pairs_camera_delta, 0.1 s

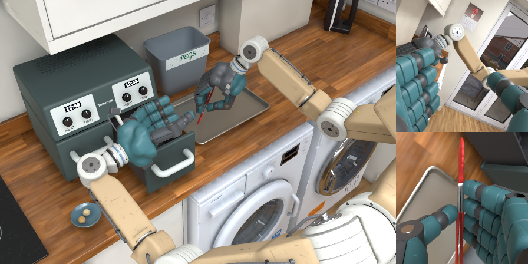R 31 -102 1467, -53 57 62, -82 -54 -20, 5, tips 0 -20 180, 43 11 183, 14 11 183, -14 11 183, -43 11 183. L -57 -42 1152, 76 -52 38, 50 11 -86, 79, tips 0 54 180, 43 -51 184, 14 -51 184, -14 -51 184, -43 -51 184. Camera 2001, 1 -73 -69

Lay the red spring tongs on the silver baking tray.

R: position x=+18 y=+9 z=+38 rotation rx=-3.6 ry=+14.0 rz=+4.2 grip=-5 thumb thumb_x=+0 thumb_y=+15 thumb_z=-5 index index_x=+0 index_y=-8 index_z=-3 middle middle_x=+0 middle_y=-6 middle_z=-3 ring ring_x=+0 ring_y=-6 ring_z=-3 little little_x=+0 little_y=-6 little_z=-3 | L: position x=+0 y=+0 z=+0 rotation rx=+0.0 ry=+0.0 rz=+0.0 grip=+1 thumb thumb_x=+0 thumb_y=+0 thumb_z=+0 index index_x=+0 index_y=-1 index_z=+0 middle middle_x=+0 middle_y=-1 middle_z=+0 ring ring_x=+0 ring_y=-1 ring_z=+0 little little_x=+0 little_y=-1 little_z=+0
